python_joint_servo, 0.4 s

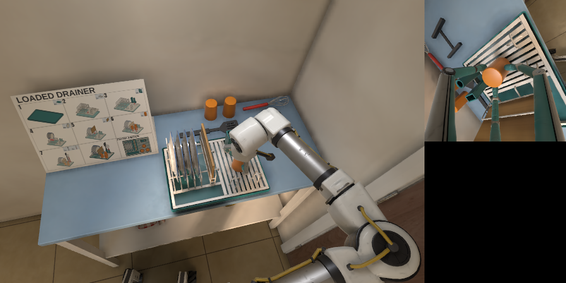R joints 126 70 -123 108 -97 73 87, 553 -361 87, 32 -10 -94, -60 75 -28, 49, tips 0 -30 199, 26 16 199, -28 16 199. Torso joints 305. Base. Camera 100 -231 899, 54 -2 -84, 4 -100 5
arm.servo_j([2.198, 1.214, -2.143, 1.882, -1.694, 1.270, 1.527])
arm.gripper.move(0.049)
arm.move_thumb(0.000, -0.030, 0.199)
arm.move_index(0.026, 0.016, 0.199)
arm.move_middle(-0.028, 0.016, 0.199)
torso.move(0.305)
base.move(0.000, 0.000, 0.000)

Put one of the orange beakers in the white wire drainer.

arm.move_thumb(0.000, -0.031, 0.199)
arm.move_index(0.027, 0.016, 0.199)
arm.move_middle(-0.029, 0.016, 0.199)
